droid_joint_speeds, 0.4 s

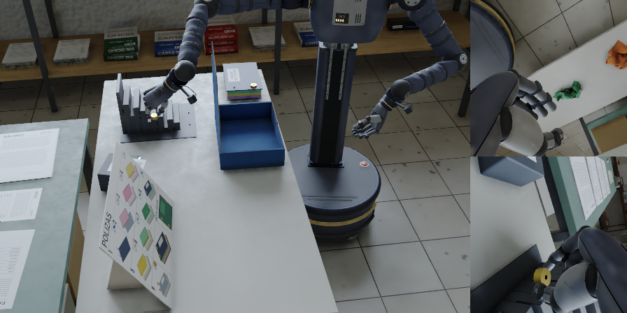R joints 93 72 -117 68 53 -66 60, 475 -710 917, -35 -24 -90, 57 -82 0, 10, tips 15 30 124, 15 65 125, 6 45 62, -10 43 56, -22 41 51. L joints 8 42 -47 118 49 -52 157, 389 42 806, 33 -92 -21, 7 -20 98, 24, tips 15 -28 124, 21 -66 125, 4 -66 125, -12 -67 122, -28 -69 109. Torso joints 716. Base. Camera 2129 -297 2046, -78 -6 -62, -6 100 -2

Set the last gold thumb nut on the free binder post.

[0.02, 0.00, -0.02, 0.01, 0.00, 0.00, 0.01, 1.00, 0.000, 0.000, 0.000, 0.000, 0.000, 0.000, 0.000, 0.000, 0.000, 0.000, 0.000, 0.000, 0.000, 0.000, 0.000, -0.01, 0.00, 0.00, 0.01, -0.01, 0.00, 0.00, 0.75, 0.000, 0.000, 0.000, 0.000, 0.000, 0.000, 0.000, 0.000, 0.000, 0.000, 0.000, 0.000, 0.000, 0.000, 0.000, 0.012, 0.000, 0.000, 0.000]
